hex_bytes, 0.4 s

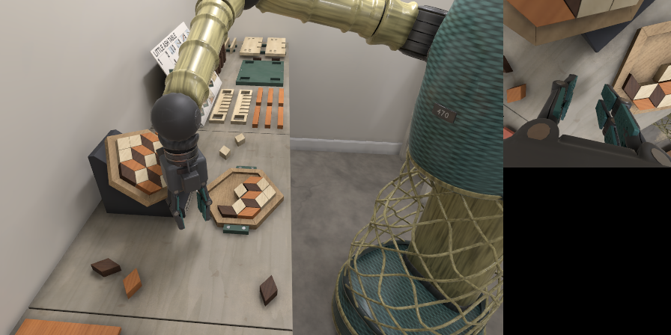R -131 507 539, 1 100 0, 89 -1 45, 45. Base. Camera 584, 0 58 81, 100 0 0

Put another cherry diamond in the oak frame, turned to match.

61C3E98038047FB7E498C800800800
